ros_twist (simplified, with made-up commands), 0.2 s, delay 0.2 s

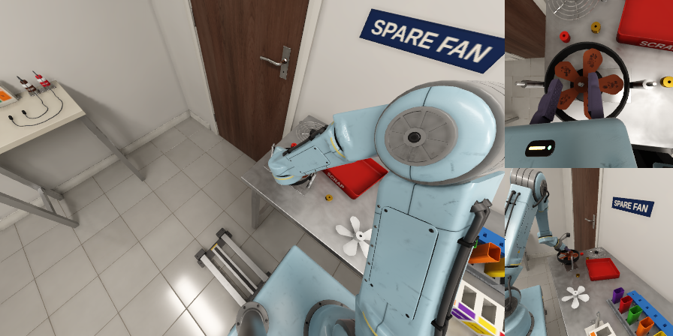R 407 376 125, 75 12 -66, 15 -99 -1, 42. Camera -7 232 661, 42 38 -83, 67 -74 0

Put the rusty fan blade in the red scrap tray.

twist: {linear: {x: -0.002, y: 0.001, z: -0.062}, angular: {x: 0.00, y: 0.00, z: 0.00}}
gripper: {position: 0.042}
